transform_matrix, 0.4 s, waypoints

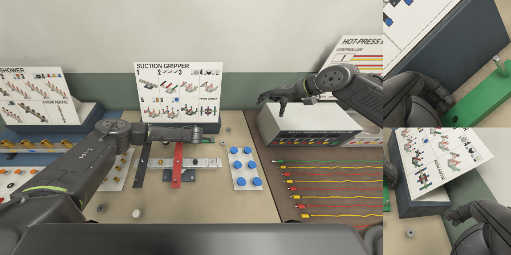R 511 -324 283, 0 0 -100, 77 64 0, 81, tips 13 -11 103, 20 89 104, 5 90 105, -9 34 56, -18 33 50. L 527 -28 26, 0 0 -100, -100 0 0, 39, tips 12 -12 105, 20 -66 105, 5 -62 105, -9 -34 55, -18 -33 50. Base. Head 0 52. Camera 124 -2 649, 62 0 -79, 0 -100 0
right matrix: -0.641 0.768 0.002 0.511 0.768 0.641 0.004 -0.324 0.002 0.004 -1.000 0.283; gripper: 0.081; thumb: 0.013 -0.011 0.103; index: 0.020 0.089 0.104; middle: 0.005 0.090 0.105; ring: -0.009 0.034 0.056; little: -0.018 0.033 0.050
left matrix: 0.003 -1.000 0.001 0.527 -1.000 -0.003 0.001 -0.028 -0.001 -0.001 -1.000 0.026; gripper: 0.039; thumb: 0.012 -0.012 0.105; index: 0.020 -0.066 0.105; middle: 0.005 -0.062 0.105; ring: -0.009 -0.034 0.055; little: -0.018 -0.033 0.050
base: 0.000 0.000 0.000
head: -0.002 0.909

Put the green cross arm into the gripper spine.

right matrix: -0.641 0.768 0.001 0.511 0.768 0.641 0.004 -0.324 0.003 0.003 -1.000 0.282; thumb: 0.013 -0.010 0.103; little: -0.018 0.033 0.051
left matrix: 0.001 -0.999 -0.034 0.530 -1.000 -0.001 0.004 -0.025 -0.004 0.034 -0.999 0.006; gripper: 0.030; thumb: 0.013 -0.015 0.105; index: 0.020 -0.056 0.105; middle: 0.005 -0.061 0.105; ring: -0.008 -0.035 0.055
head: 0.001 0.907
